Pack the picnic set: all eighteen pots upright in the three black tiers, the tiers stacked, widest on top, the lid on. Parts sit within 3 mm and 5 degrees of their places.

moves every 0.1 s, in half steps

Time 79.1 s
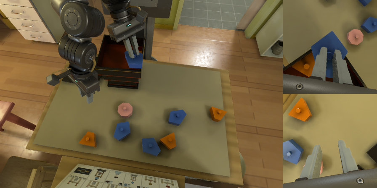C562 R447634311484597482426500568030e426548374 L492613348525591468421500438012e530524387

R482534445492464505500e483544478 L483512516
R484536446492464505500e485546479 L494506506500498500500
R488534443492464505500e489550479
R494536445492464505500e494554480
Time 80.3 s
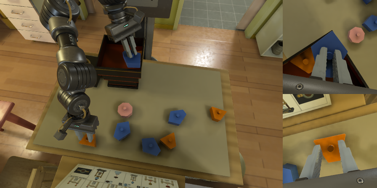C562 R444658280493593465402500519030e433582364 L491615349526591468422500437012e527525387

hold
hold
hold
hold
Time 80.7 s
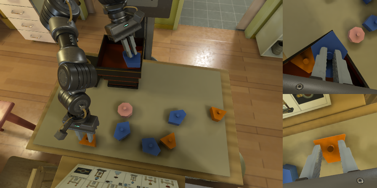C562 R444659280493593465402500519030e433582364 L490615349526591468422500437012e527525387

R500508500 L493506503500506500500
R500516500 L490514505500510500500
R502522501 L491524504500510500500
R500516500 L496530500500508500500
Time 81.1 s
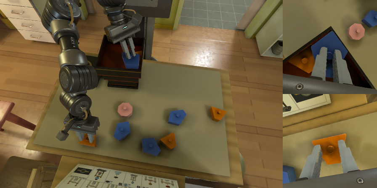C562 R444662280493593465402500519030e433584364 L489618350524591467419500441012e527526386

R500510500 L500532500
L502530501
L502526501
L500522500
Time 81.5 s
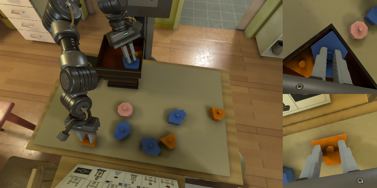C562 R444662279493593465402500519030e433585364 L489624349523591467418500442012e526530383

L503520499
L507520497
L508518498
L505514499
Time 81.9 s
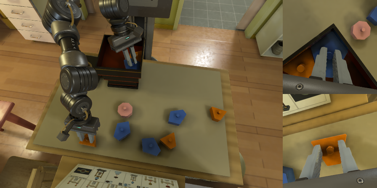C562 R444663279493593465402500519030e433585364 L490628349523591467418500442012e526532381

L503512499
L501510498
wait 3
L500500500
hold
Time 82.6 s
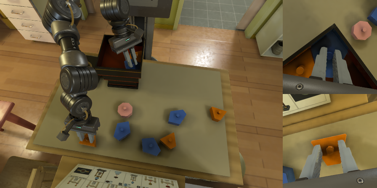C562 R444662280493593465402500519030e433585364 L490629349523591467418500442012e526533380

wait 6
R500500500500500500479 L500500500500500500510
L500500500500500500506
hold
hold
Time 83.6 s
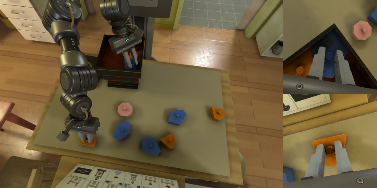C562 R444662279493593465402500519019e433585364 L490629349523591467418500442018e526533380

hold
hold
R501498503500500500497 L500496500
R505490510500500500497 L500482500
R511478521500500500497 L502466501
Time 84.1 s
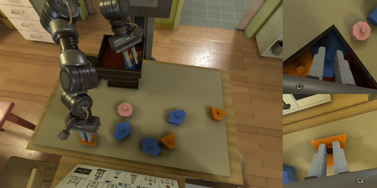C562 R444662280493593465402500519012e432584364 L490628349523591467418500442018e526532381

R518460537500500500497 L503444499
R524444552500498500497 L509434494
R532430566500496500497 L524450480500502500500
R534424575500496500497 L541476464503504502512
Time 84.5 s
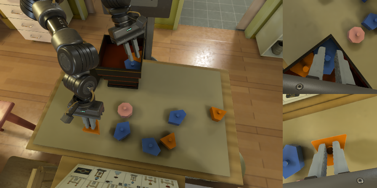C562 R450650292494593464402500517012e423572366 L494617346523591467418500443018e531527384

R536422576500496500497 L560500448509512505500
R538424575503496499497 L569516437512520507500e589508465
R538424575503496499497 L571530438514524508500e590518461
R537422577500498500497e491430530 L567542440515526509500e586528459
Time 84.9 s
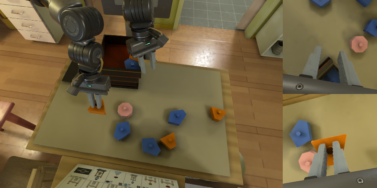C562 R457634307495593464401500515012e416558371 L507621334514595473411500455030e547528377

R535422577500498500497e503418537 L562552444516528508500
R535424577503496499505e509416543 L560558448515528507500
R538424580503496499500e513416548 L558562447516526505500e567560456
R539432582e514428546 L558562447516526505500e561572453
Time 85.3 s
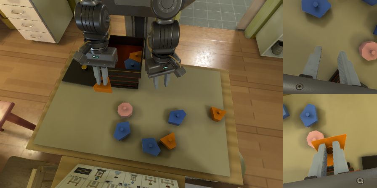C562 R465618323496593463401501512012e417541379 L519633323505598482404500473030e562538369

R543448590502498501500e514442539 L558562447518526504500e555578456
R546468594502496501500e514460530 L558562447518528504500e543578461
R543484590e519464526 L558562447517528503500e526578465
R538498580503498499500e524464529 L557564448516526500500e513578468
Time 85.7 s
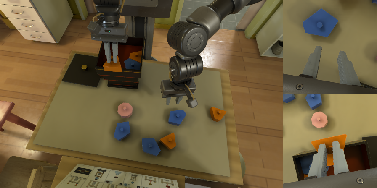C562 R473612341496593463401500510012e420531386 L532646312500600495400500492030e571554360

R527510556503498499500e521474520 L550564456512518500500
R514514534 L542566462507512500500e497564477
R505510515 L524554477503506499500e500554484
L509540489
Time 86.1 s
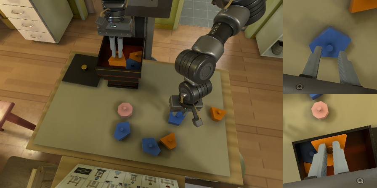C562 R476615347497593464400500509012e423528388 L539658305500600500400500500030e570567356

L501518498
L499506502
hold
hold
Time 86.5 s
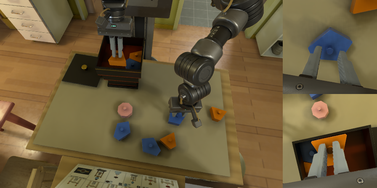C562 R476614348497593464400500509012e423528389 L539659305500600500400500499030e571569355

R500502500
R496510502 L500508500
R495520504 L500516500
R495530504 L500520500
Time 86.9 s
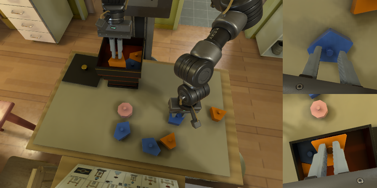C562 R475617348497593464400500510012e423529388 L539662305500600500400500499030e571570355

R499536502 L500518500
R500534500
R500530500
R500526500
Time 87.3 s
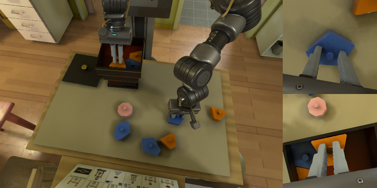C562 R475624348497593464400500510012e423533384 L539663305500600500400500499030e571572355

R503524499
R504522498
R503520495
R502516497
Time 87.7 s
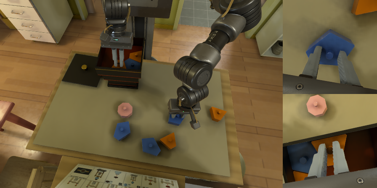C562 R476629347497593464400500510012e424536382 L539663305500600500400500499030e571572355

R501512498
R500506500 L499500502
hold
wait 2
R499502502500500500510 L500500500500500500479
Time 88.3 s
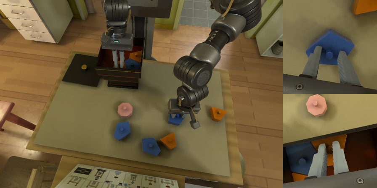C562 R476630347497593464400500510012e425537381 L539663305500600500400500499030e571572355

R499502502500500500506
hold
hold
hold
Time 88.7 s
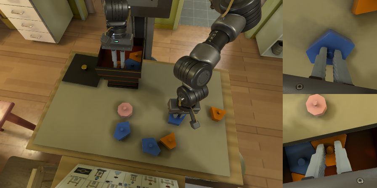C562 R476630347497593464400500509018e425537381 L539663305500600500400500499012e571572355

R500498500
R500488500 L496494502
R500470500 L490484505500500500497
R497450501 L480468514500500500497
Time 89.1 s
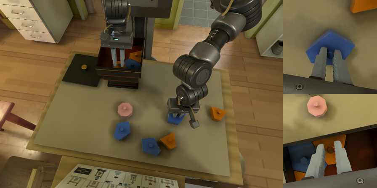C562 R476626347497593464400500510018e424536382 L537662306500600500400500499012e570571355

R492432505e486458534 L468450522500498500497
R476438513 L456434529500496500505
R450462524503500499500 L447422533500496500500
R424490533508502498532 L443416536500496500500
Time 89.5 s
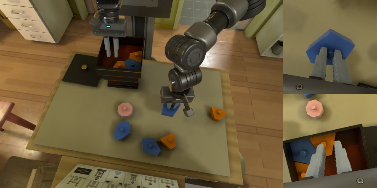C562 R469616350497594465400500510018e418529388 L529648312500600500400500497012e568563357

R406504539514504499500 L440414536500496500500
R398510543517506499500e403506528 L439414538502494501500e464430525
R399512546518506497500e401510531 L439414538e455428531
R401518547520506498500e402518529 L441412539500496500500e452426536
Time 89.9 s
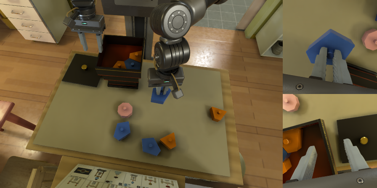C562 R449618359498597477401501513050e398530394 L516630319500600500400500494012e562550362

R403532544520506498500e410530525 L442414537500496500500e452436536
R408546540520506498500 L438422540500494500500e450444535
R414556537518506497500 L431434544e446452535
R417562536518506497500 L420452550500496500500e442462533
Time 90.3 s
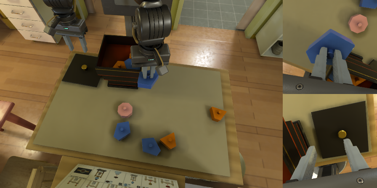C562 R430628367499599490402501518050e380538398 L503615328500600499400500490012e552538369

R420562535517504499500 L412474556500496500500
R435552530514504499500 L408492559500496500500
R454538521510504499500 L409500557500496500500
R474522512507502500500 L409500557502494501500
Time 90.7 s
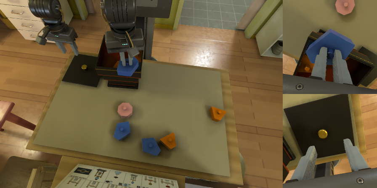C562 R419637372500600499402500520050e368547401 L486614338500600499401500488012e539535373

R490508505 L411500558
R496500502 L413500557500496500500e431494533
L422502551500496500500e436492536
L439504538
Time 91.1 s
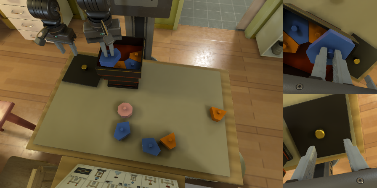C562 R417638373500600500402500520050e367548402 L468614349501600500401501484012e525535379

L462510524
L483510508500498500500
L496506502
hold
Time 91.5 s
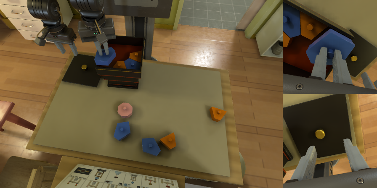C562 R417638373500600500402500520050e367548402 L463616352501600500401501483012e520537380

hold
hold
L503506507
L505514510
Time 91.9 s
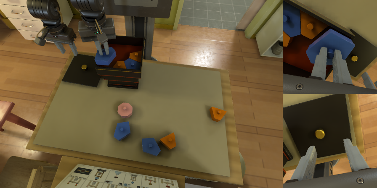C562 R417638373500600500402500520050e367548402 L463616353501600500401501483012e521537380

L504524509
R502500501 L502530504
L501532503
L500528500
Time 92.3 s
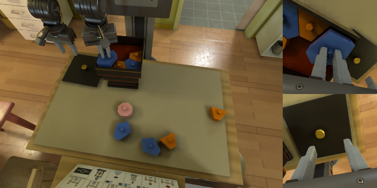C562 R417638373500600500402500520050e367548402 L464622354501600500401501483012e522539377

L500526500
L498522499
L498522496
L497520493
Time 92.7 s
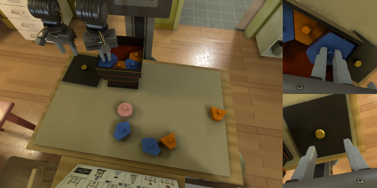C562 R417638373500600500402500520050e367548402 L463627354501600500401501483012e522543375

L497518493499500502500
L498514496
L499512497
L499508497
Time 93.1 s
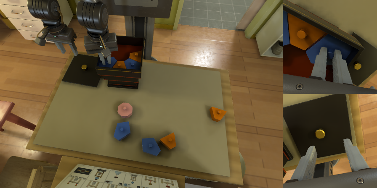C562 R417638373500600500402500520050e367548402 L463631353500600500401500483012e521545373

L500504500
L500502500
hold
hold
L500500500
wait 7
L500500500500500500510
L500500500500500500506
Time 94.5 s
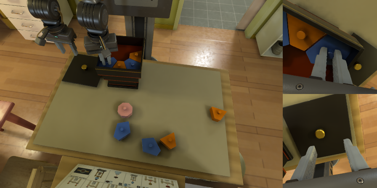C562 R417638373500600500402500520050e367548402 L463631353500600500401500483012e521545373

hold
hold
L500496500
L500482500
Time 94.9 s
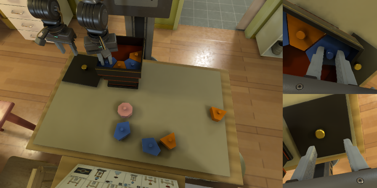C562 R417638373500600500402500520050e367548402 L463631353500600500401500483018e521545373

L500462500
L500438500
L502424497
L505436480
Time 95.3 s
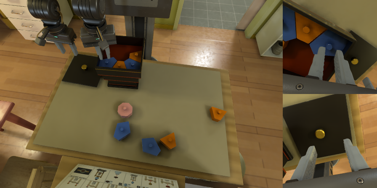C562 R417638373500600500402500520050e367548402 L463619352500600500401500483018e521539378

L511462460498500499500
L515492434496504500500
L520516414491506499512
L524532407487510499500
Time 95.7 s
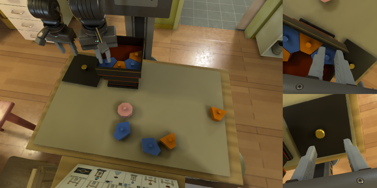C562 R417638373500600500402500520050e367548402 L466616340500600497401500486018e519539379

L524540407483510497500
L523550413482512498500
L521560416482512498500
L520566418481512500500e510554461
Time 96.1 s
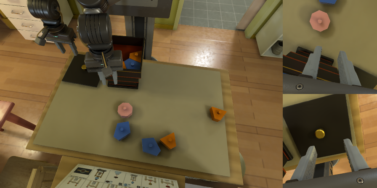C562 R417638373500600500402500520050e367548402 L470626322501599486400500494030e518547374

L520568418481512500500e511562460
L520566418481510500500e511570460
L520566418481510500500e510572464
L519566420483512501500e511574467
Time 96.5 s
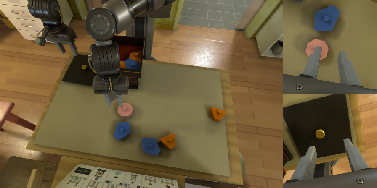C562 R417638373500600500402500520050e367548402 L474639305500596474400500501030e520561366

L519566423483512501500e507576469
L518568429486508501500e500580477
L516570439490504501500e492574486
L509558463495502501500e493556493
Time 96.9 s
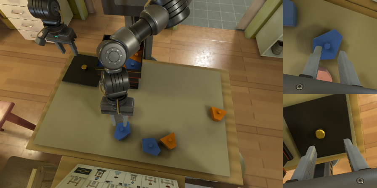C562 R417638373500600500402500520050e367548402 L478653291497594465400500508030e520576362

L502540485e496542495
L499520497
L500508500
hold
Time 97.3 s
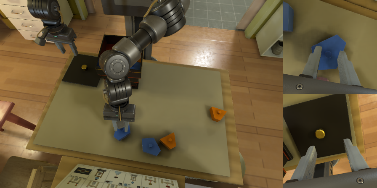C562 R417638373500600500402500520050e367548402 L478658289497593464400500508030e519582361

hold
hold
L502508501
L502516501
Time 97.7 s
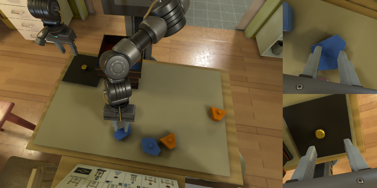C562 R417638373500600500402500520050e367548402 L478659289497593464400500508030e519582361

L502520501
L502518501
L502510501
L500504500
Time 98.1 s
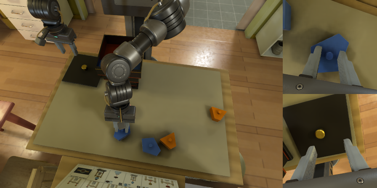C562 R417638373500600500402500520050e367548402 L478662289497593464400500508030e520584360

L500500500
L500500500500500500479
hold
hold
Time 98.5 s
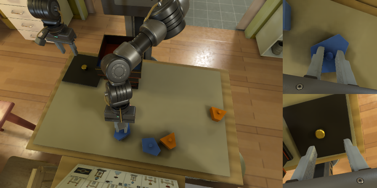C562 R417638373500600500402500520050e367548402 L478663289497593464400500508015e519584361

hold
hold
hold
L501498503500500500497
L501486503500500500497
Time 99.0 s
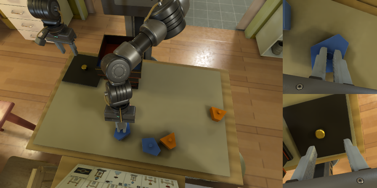C562 R417638373500600500402500520050e367548402 L478662289497593464400500508012e520584361

L501470503500502500497
L502448508500504500505
L504428516500504500500
L505414534500506500500
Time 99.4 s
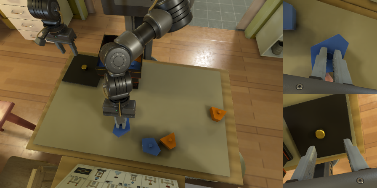C562 R417638373500600500402500520050e367548402 L479651292496593464401500510012e523576360

L509408550500508500500
L511410566500508500500
L512418576502508501500
L513420578502508501500
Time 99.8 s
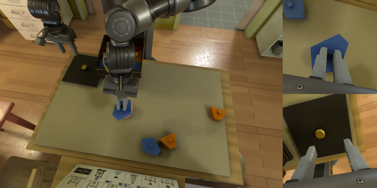C562 R417638373500600500402500520050e367548402 L481633305494593464401499516012e535560360

L513420578501508498500e547424522
L512422580501508498500e537414535
L513424583501508498500e535418538
L515434591503508499500e539430536
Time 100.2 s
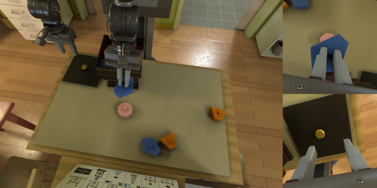C562 R417638373500600500402500520050e367548402 L483618321492593464402500522012e544544366

L516450597502508501500e539432540
L519472603502508501500e536444536
L518488609503508499500e532460529
L517498611503508499500e525472520
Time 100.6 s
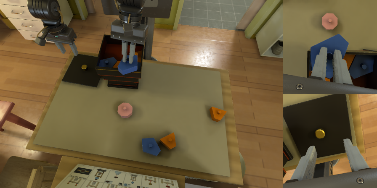C562 R417638373500600500402500520050e367548402 L487612342490593465404500527012e552532373

L517502611503508499500e519474519
L518502612501508498500e513474522
L518502609501508498500e506474525
L516502601503506499500e502476524
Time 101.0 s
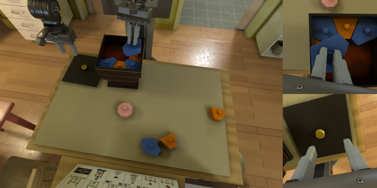C562 R417638373500600500402500520050e367548402 L490612362488593465405500532012e555527378

L512504587503506499500
L509510562
L506514536
L502512515502502501500
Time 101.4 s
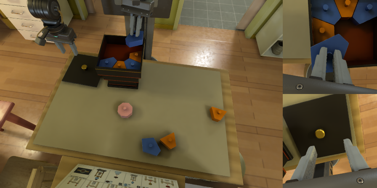C562 R417638373500600500402500520050e367548402 L492614375488593466406500535012e554524381

hold
hold
hold
L493506500
